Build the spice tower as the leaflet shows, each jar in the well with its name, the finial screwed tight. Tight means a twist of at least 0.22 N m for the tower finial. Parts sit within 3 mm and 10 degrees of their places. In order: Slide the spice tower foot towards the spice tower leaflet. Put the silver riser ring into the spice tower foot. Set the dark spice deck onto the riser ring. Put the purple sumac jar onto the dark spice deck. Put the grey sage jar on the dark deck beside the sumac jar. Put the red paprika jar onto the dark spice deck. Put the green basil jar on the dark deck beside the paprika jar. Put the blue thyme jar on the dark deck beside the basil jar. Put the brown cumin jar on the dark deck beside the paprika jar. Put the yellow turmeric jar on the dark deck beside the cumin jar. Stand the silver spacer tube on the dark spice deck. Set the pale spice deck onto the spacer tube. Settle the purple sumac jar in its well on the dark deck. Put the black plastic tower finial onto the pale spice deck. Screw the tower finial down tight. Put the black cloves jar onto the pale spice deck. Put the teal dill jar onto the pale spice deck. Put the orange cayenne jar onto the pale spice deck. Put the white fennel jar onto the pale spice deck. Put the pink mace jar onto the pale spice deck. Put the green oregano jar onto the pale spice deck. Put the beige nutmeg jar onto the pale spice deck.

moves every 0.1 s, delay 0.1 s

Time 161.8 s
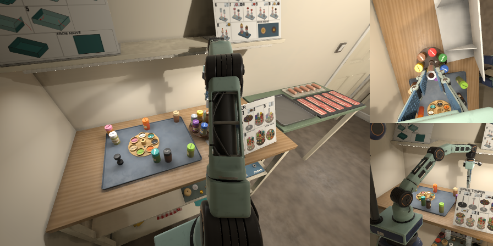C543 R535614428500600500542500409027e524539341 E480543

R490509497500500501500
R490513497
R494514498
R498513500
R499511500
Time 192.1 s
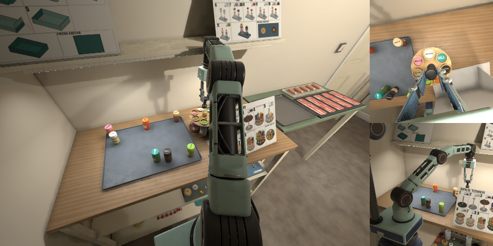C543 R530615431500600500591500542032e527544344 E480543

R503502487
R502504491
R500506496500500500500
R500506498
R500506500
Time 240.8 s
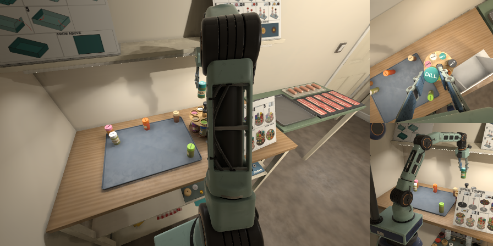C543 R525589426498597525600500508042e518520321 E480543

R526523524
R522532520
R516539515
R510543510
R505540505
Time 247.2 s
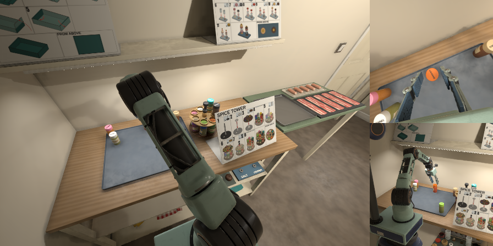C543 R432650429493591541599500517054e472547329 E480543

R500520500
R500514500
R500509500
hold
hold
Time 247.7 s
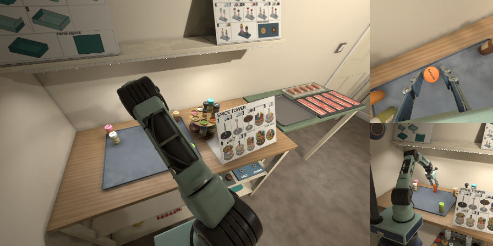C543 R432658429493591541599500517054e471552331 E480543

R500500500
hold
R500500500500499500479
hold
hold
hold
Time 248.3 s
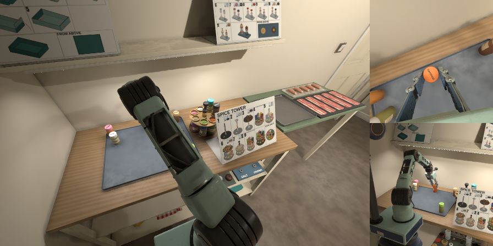C543 R432658429492591541598500518043e471552331 E480543

R500499500
R504491499
R510481499
R521471498
R530466496
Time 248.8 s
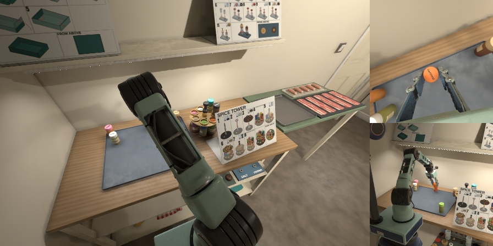C543 R435652428492591541598500518042e473548330 E480543

R536464495500499500500
R540465495
R541467494499498500500
R542468494499498500500
R543469495500498500500
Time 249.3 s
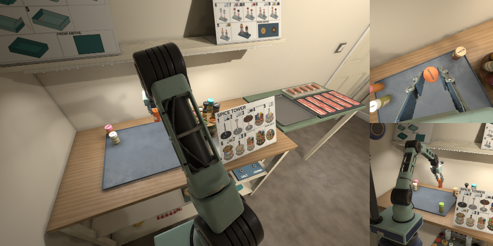C543 R456634425491591542598500521042e487531324 E480543

R543470495500498500500
R543470494499498500500
R543471494499498499500
R543471494499498499500
R544471495499498500500
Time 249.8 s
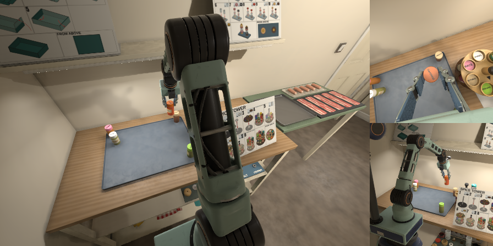C543 R480617422490591541597500525042e503518316 E480543

R544472495500498500500
R545473494500498500500
R545475493500498500500
R546476494500498500500
R547479494500498500500
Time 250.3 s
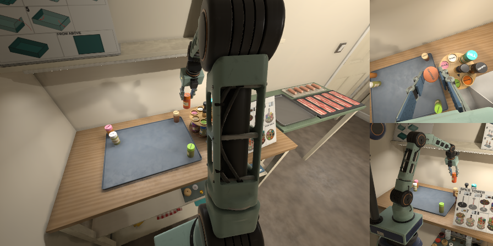C543 R505602419487590541596500529042e516512308 E480543

R548482494499498499500
R546487494499498499500
R543493495
R538501496500499500500
R533509496
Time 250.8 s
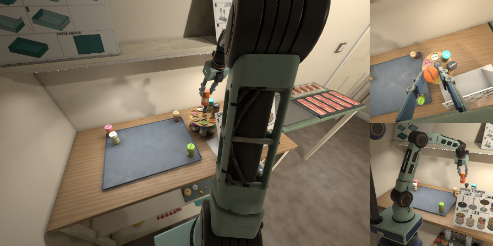C543 R530595415486591540595500532042e525510304 E480543

R528519496500499500500
R522527497
R515534498500499499500e504506511
R509539498500499499500e503507513
R504536499
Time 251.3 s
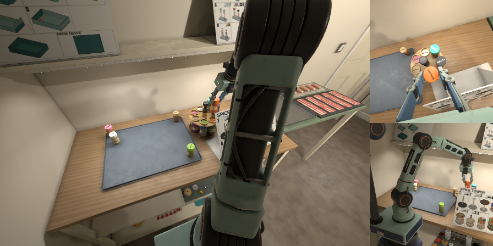C543 R542609414486591539594500534042e529512308 E480543

R502528499
R500518499
R500510499
R501504500
R500502500
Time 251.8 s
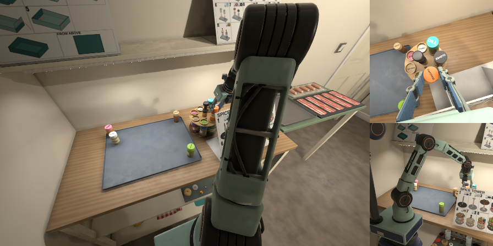C543 R543621414486591539594500534042e531515312 E480543

hold
hold
hold
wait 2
R501502500502500501500
R501506500503500501500
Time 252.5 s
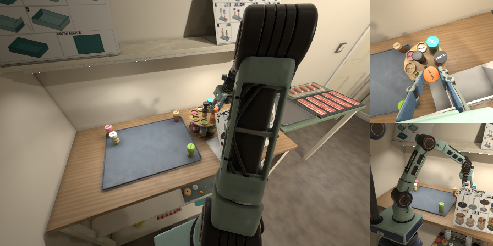C543 R543621414486591540594500534042e531515313 E480543

R500507500
R500507500
R500508500
R500511501
hold
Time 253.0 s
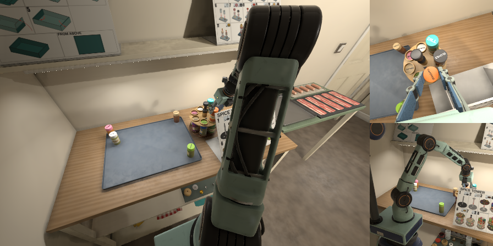C542 R543625414485590542594500534042e533515314 E480543

hold
R500502499
hold
R500500500500500500500
hold
hold
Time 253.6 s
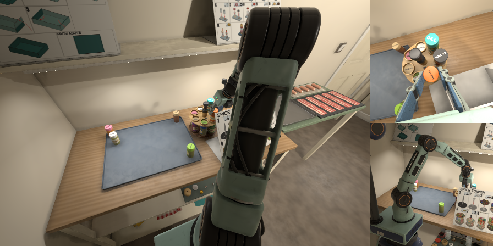C543 R543626414485589542594500534042e534516314 E480543

hold
R500500501500500500514
R500500501500500500512
hold
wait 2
R500493499
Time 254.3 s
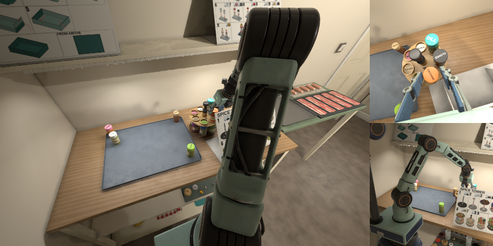C543 R543626414485589542594500534054e533516314 E480543

R500483499
R496476499
R489474499
R475480497500501500500
R459488495
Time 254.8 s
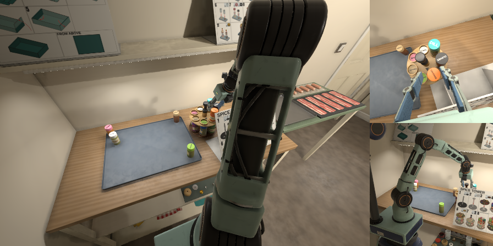C543 R541617414485589542594500534054e531513310 E480543

R451497494500502500500
R449502494500502500500
R448504494500502500500
R447506494501503500500
R448508494501503501500
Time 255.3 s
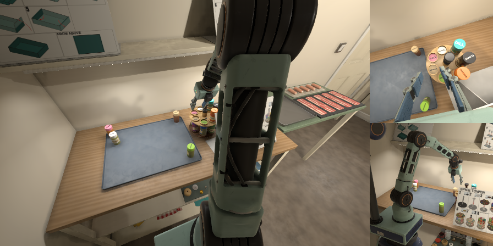C543 R515615411486589543595500531054e521510304 E480543

R449508494501502501500
R449509494500502500500
R447510494500503500500
R449511494501503501500
R450511494501503501500
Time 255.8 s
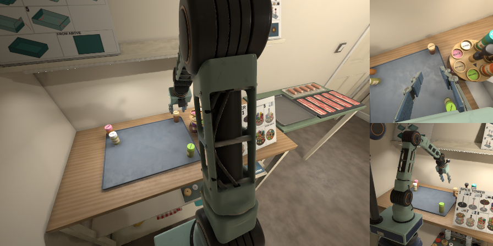C543 R486620407489589545597500525054e508510303 E480543

R450510494501503500500
R448511494501503500500
R449512494501503500500
R450512494501503501500
R449512494501503501500
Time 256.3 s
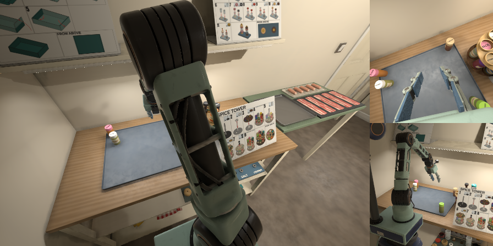C543 R458626404491588547598500519054e490515303 E480543

R449512494501502500500
R449512494501502500500
R449512494501503500500
R450512494501503500500
R450512494501502501500
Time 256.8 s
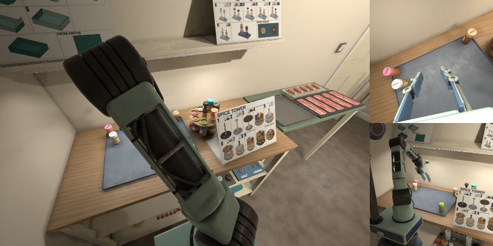C543 R430633400493588548599500514054e471526302 E480543

R449513493501502501500
R449514494
R451514494501501500500
R455513495501501501500
R463513495501501501500
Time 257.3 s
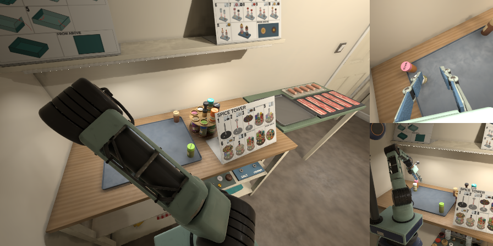C543 R402640397496587549599499510054e454542301 E480543

R472512497
R483510498
R493508499
R499505500
R499503500
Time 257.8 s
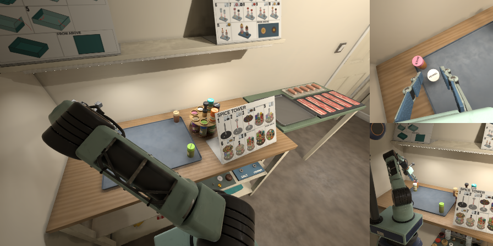C543 R389646395496587550600500509054e447553301 E480543

hold
R500500500
hold
hold
hold
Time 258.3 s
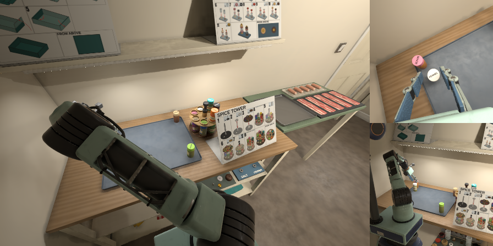C543 R389647395495587550600500509054e447553301 E480543

R501509500
R502517499
R502522499
R501520500
R500516500
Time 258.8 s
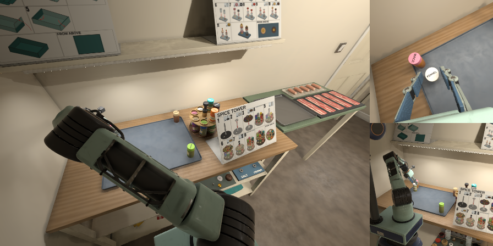C543 R389654395495587550600500509054e446555302 E480543

R499509500
R500504500
hold
hold
hold
R500500500500500500479
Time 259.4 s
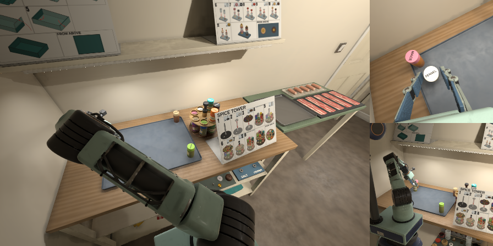C543 R389658395495587550600500509054e445558302 E480543

hold
hold
hold
hold
hold
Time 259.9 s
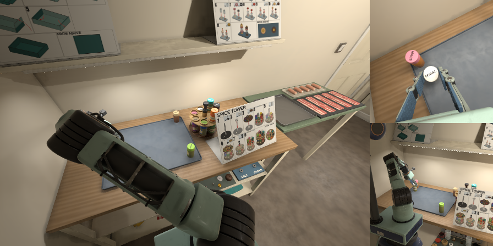C543 R389658395495587550600500509042e445558302 E480543

R504496501
R512490504
R523484508500499500500
R535480512500498500500
R544479515500496500500
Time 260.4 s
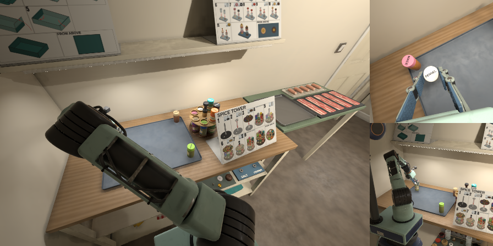C543 R397653398495587550599500510042e448553302 E480543

R548480517500494500500
R549481517499493499500
R548482516499492499500
R548482516499492500500
R548483516500492500500
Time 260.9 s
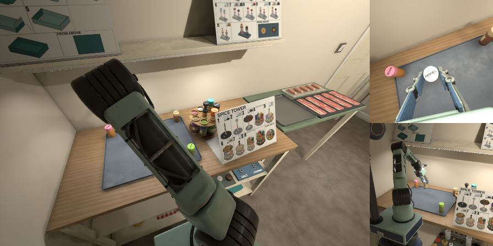C543 R423642407488586549597500523042e466534309 E480543

R548483517500491500500
R549484517499490500500
R549484517499490500500
R549483517500490500500
R548484516500489500500
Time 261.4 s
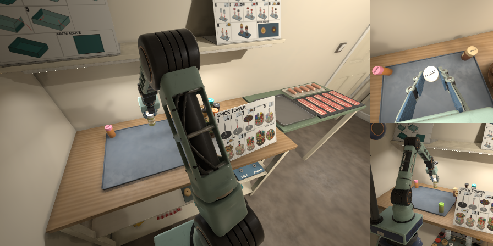C543 R450633416480587546592500540042e492523318 E480543

R549484517500489500500
R549485518499490500500
R549485517499490500500
R549486517500490500500
R550486517501490500500
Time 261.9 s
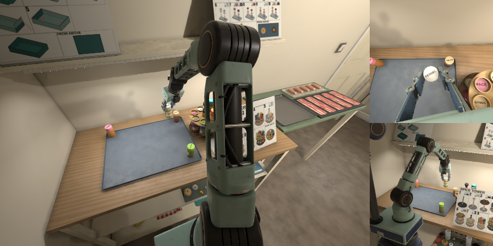C543 R477625425472587540582500558042e519521324 E480543

R549487517500490501500
R549487517500491501500
R550488518500492500500
R549490517500492500500
R549493517500493500500
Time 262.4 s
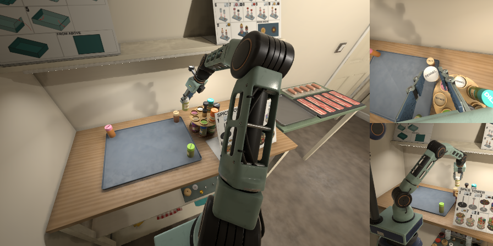C543 R504617435464587535570500571042e538527328 E480543

R547496517501494500500
R540501514501496500500
R530508510
R518511506
R508510503
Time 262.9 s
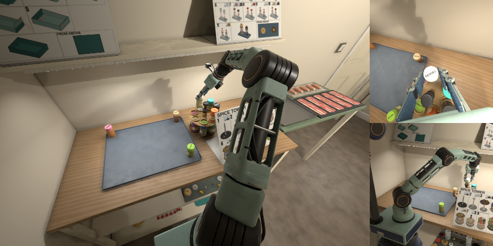C543 R525618442461586532564501577042e550537334 E480543

R501506501
R499503500
hold
hold
R500500500
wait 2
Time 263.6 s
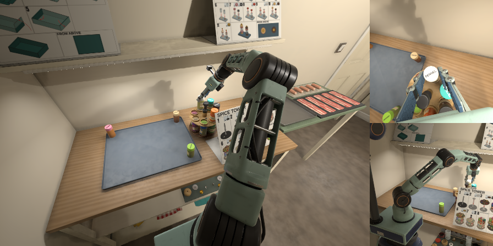C543 R526621442462586532564500577042e551539335 E480543

hold
R501503499
R501506499
R501507500
R501506500
R500507500
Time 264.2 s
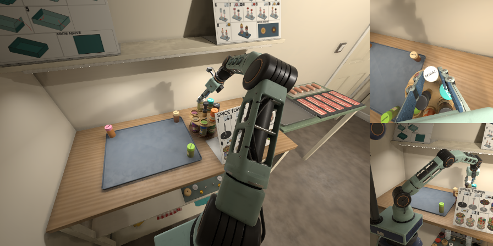C543 R527623442461586532564500577042e551540335 E480543

R500508500
hold
hold
R500502500500500500514
R500502500500500500512
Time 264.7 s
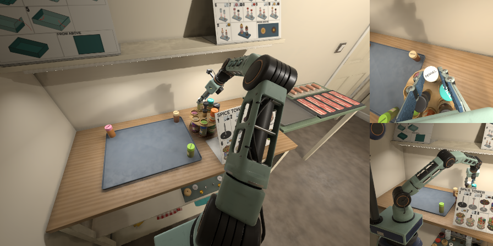C543 R527626443461586533564500577042e552541335 E480543

hold
hold
R500498500
R500490500
R499480500
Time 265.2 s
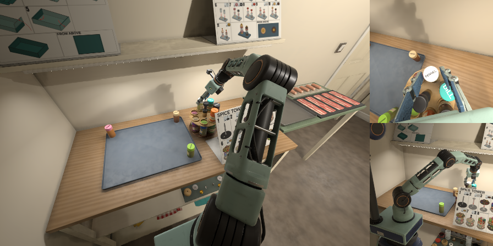C543 R527625442461586533564500577054e552541335 E480543

R495474498
R487475497500501500500
R472481495500503500500
R458490491500504500500
R451498489500504500500
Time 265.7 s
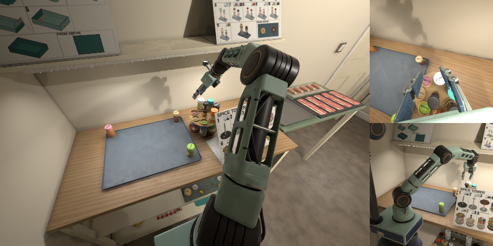C543 R518614441462586534567500575054e547534332 E480543

R450502489500505501500
R450505490501506501500
R450507489501506501500
R449508488500506501500
R450508489500506500500
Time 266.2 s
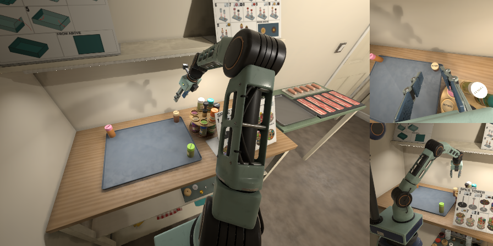C543 R490616434465585539574500567054e534526328 E480543

R450509489501506500500
R449510489501506501500
R450510489501507501500
R450511490501507500500
R450511489501507500500
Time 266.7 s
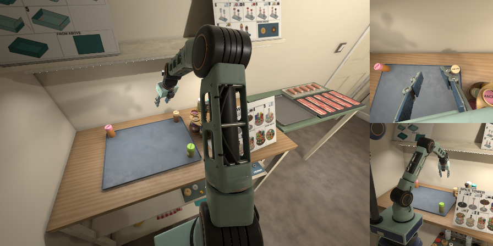C543 R462621429469584544582500557054e516523326 E480543

R450511489501507500500
R451512489501507500500
R450512490501507501500
R450512489501507501500
R451511490502507500500
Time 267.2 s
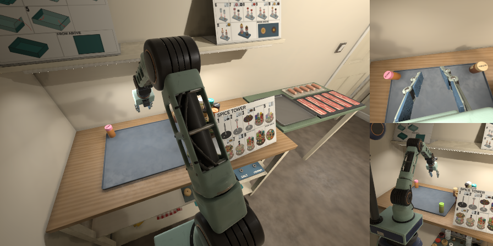C543 R435628423475584548589501546054e493526323 E480543

R451511489502507500500
R451512489501507500500
R450513489501506500500
R450513490502505501500
R451513490502505501500
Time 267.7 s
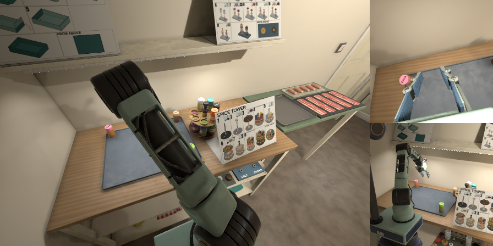C543 R407635417481583553594500534054e468537316 E480543

R452513490501505500500
R454514490501504500500
R458514491501503501500
R466513492501502501500
R474512494
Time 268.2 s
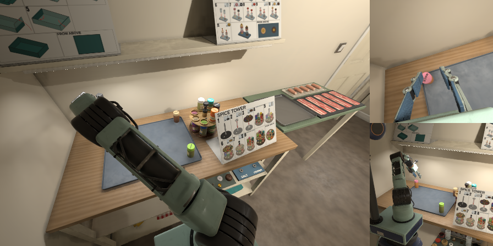C543 R382642411485582555596500527054e452556313 E480543

R486510497
R495507500
R499504501
hold
hold
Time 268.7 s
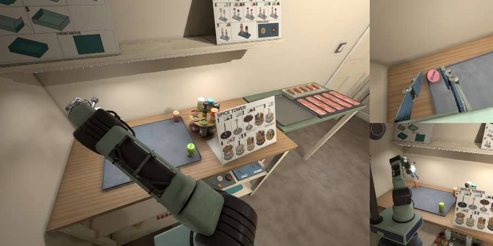C543 R377646410485582556596500526054e448565313 E480543

hold
hold
R500509500
R499519501
R499524501
R500522501
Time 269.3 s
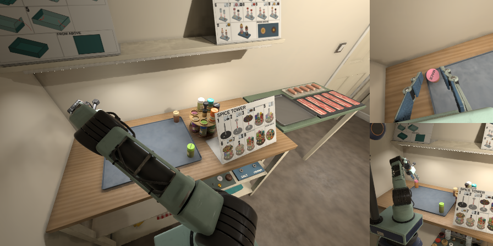C543 R377651411485582555596500526054e447567313 E480543

R501516500
R500510500
hold
hold
hold
